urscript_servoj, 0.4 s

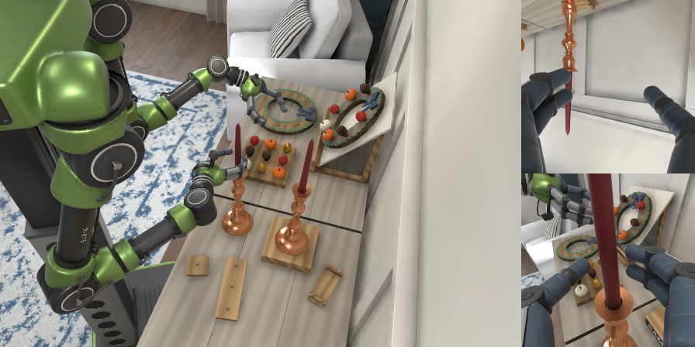R joints -26 -30 125 76 -54 19, 391 41 365, 78 60 -19, 61 -79 0, 37, tips 0 -28 145, 12 26 146, -12 26 146. L joints 25 -6 115 55 -57 -163, 548 206 363, 42 -80 -43, 90 44 5, 76, tips 0 47 146, 12 -46 147, -12 -45 147. Torso joints 798. Base. Camera 219 -777 1279, 19 62 -76, 97 -24 5
servoj([-0.4464, -0.5271, 2.1852, 1.3198, -0.9476, 0.3280]) # right
rq_move(181) # right
set_thumb([0.000, -0.028, 0.145]) # right
set_index([0.012, 0.026, 0.146]) # right
set_middle([-0.012, 0.026, 0.146]) # right
servoj([0.4439, -0.1119, 2.0023, 0.9589, -0.9963, -2.8467]) # left
rq_move(102) # left
set_thumb([0.000, 0.047, 0.146]) # left
set_index([0.012, -0.046, 0.147]) # left
set_middle([-0.012, -0.045, 0.147]) # left
set_torso([0.798])
set_base([0.000, 0.000, 0.0000])

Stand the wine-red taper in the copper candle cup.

servoj([-0.4362, -0.6464, 2.2592, 1.3528, -1.0711, 0.2560]) # right
set_thumb([0.000, -0.027, 0.145]) # right
servoj([0.4437, -0.1112, 2.0012, 0.9588, -0.9962, -2.8466]) # left
set_middle([-0.012, -0.046, 0.147]) # left
set_base([0.000, 0.000, -0.0004])
